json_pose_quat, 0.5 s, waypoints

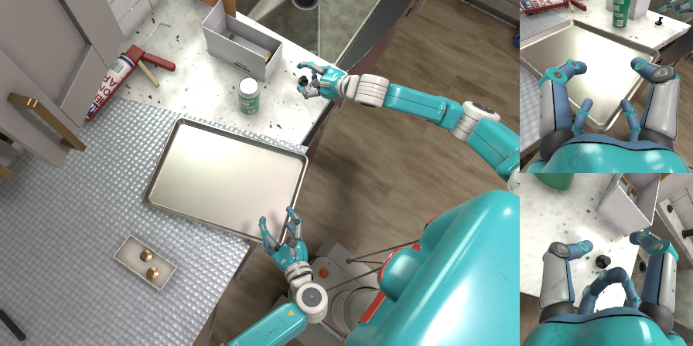R 589 -321 64, 80 3 -60, 3 -100 -1, 53, tips 0 -33 123, 48 0 123, 0 34 124, 17 0 84. L 395 53 76, 81 -46 -37, -13 -75 65, 78, tips 0 51 124, 43 0 124, 0 -41 123, -42 0 123. Camera 314 233 1063, 19 -24 -95, -76 -65 1
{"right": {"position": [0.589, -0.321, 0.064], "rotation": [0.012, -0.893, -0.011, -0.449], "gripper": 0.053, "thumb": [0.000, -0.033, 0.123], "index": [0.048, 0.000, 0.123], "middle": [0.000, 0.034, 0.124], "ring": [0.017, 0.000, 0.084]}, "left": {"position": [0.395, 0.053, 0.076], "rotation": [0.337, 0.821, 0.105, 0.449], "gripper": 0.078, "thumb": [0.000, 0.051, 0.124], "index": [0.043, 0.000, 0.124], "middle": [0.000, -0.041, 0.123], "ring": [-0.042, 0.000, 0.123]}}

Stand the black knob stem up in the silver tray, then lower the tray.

{"right": {"position": [0.589, -0.332, 0.063], "rotation": [0.008, -0.894, -0.003, -0.449], "middle": [0.000, 0.033, 0.124]}, "left": {"position": [0.355, 0.083, 0.049], "rotation": [0.379, 0.745, 0.124, 0.535], "gripper": 0.050, "thumb": [0.000, 0.035, 0.123], "index": [0.029, 0.000, 0.123], "middle": [0.000, -0.029, 0.123], "ring": [-0.030, 0.000, 0.123]}}
